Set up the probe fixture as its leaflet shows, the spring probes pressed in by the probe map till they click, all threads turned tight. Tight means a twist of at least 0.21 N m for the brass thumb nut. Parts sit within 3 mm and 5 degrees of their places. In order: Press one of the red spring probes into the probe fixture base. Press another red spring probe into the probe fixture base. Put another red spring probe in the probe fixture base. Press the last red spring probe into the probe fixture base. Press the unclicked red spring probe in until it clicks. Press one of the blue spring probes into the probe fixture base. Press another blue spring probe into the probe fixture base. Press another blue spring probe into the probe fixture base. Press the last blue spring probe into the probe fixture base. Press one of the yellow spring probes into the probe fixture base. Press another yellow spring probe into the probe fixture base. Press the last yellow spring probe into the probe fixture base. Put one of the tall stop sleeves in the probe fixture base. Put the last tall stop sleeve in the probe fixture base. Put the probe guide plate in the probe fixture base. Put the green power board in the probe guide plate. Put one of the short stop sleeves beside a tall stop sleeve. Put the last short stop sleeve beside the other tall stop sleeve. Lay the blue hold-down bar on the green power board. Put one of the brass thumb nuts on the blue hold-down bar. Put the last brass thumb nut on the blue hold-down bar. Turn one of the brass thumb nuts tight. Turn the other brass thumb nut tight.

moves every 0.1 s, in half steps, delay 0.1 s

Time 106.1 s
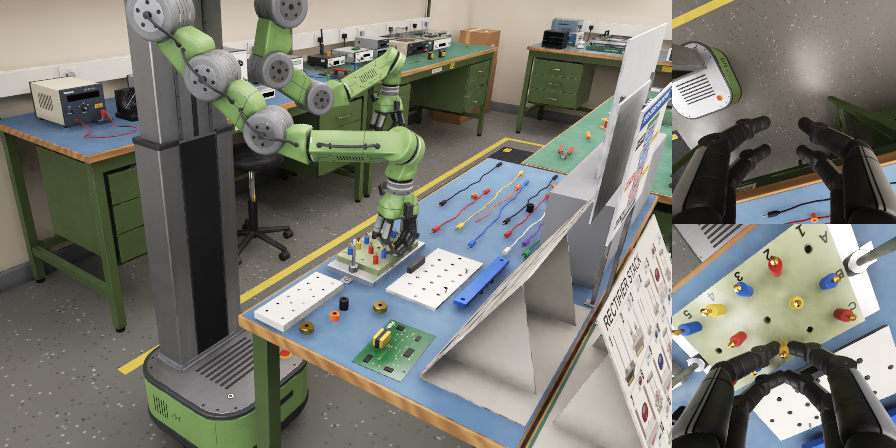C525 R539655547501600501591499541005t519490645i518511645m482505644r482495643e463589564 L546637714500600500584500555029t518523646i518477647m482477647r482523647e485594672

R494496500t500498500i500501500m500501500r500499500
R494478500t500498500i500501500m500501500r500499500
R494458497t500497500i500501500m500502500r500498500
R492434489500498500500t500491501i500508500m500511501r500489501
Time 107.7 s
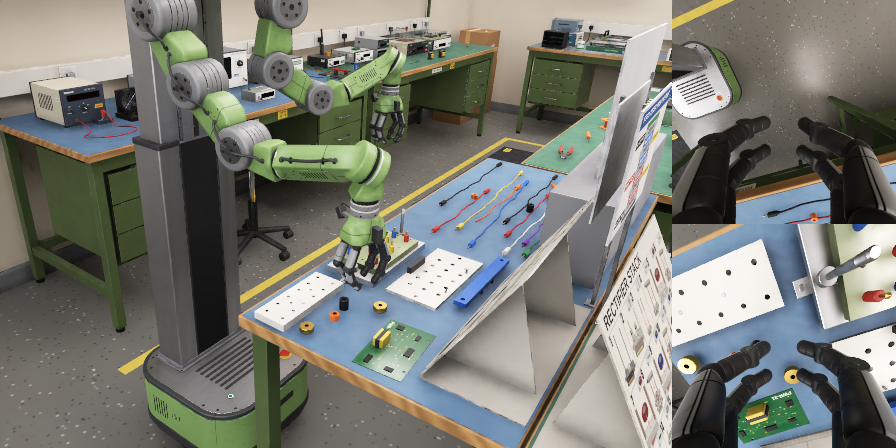C525 R517652508500600500581500559028t519478647i518522646m482522646r482478647e451594547 L546637714500600500584500555029t518523646i518477647m482477647r482523647e485594673

R478510466497494500500
R489502483
hold
hold
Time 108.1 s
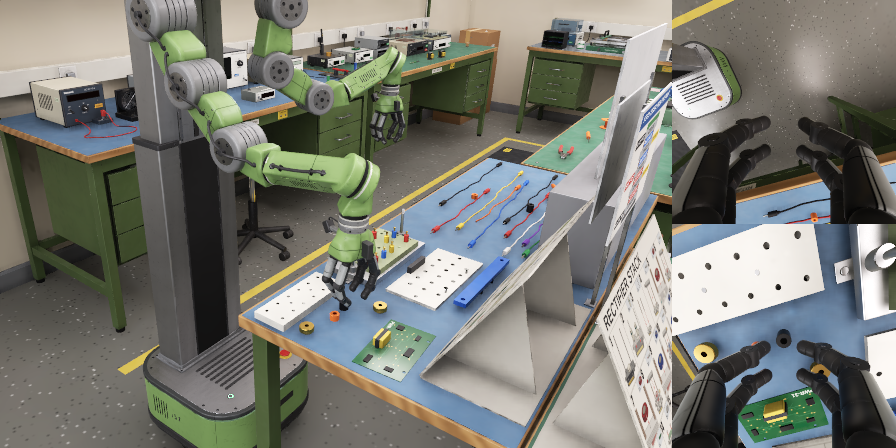C525 R511655497500600500577500563028t519478647i518522646m482522646r482478647e449593543 L546637714500600500584500555029t518523646i518477647m482477647r482523647e485594673

hold
hold
hold
R499500501
hold
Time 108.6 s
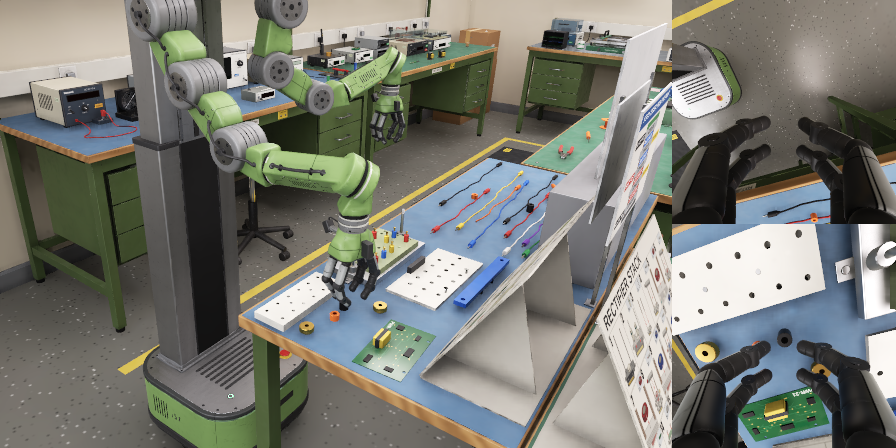C525 R511655497500600500578500563028t519478647i518522646m482522646r482478647e449593543 L547637714500600500584500555029t518523646i518477647m482477647r482523647e485594673

hold
hold
R499516501e501514499
R497532503
R496534501
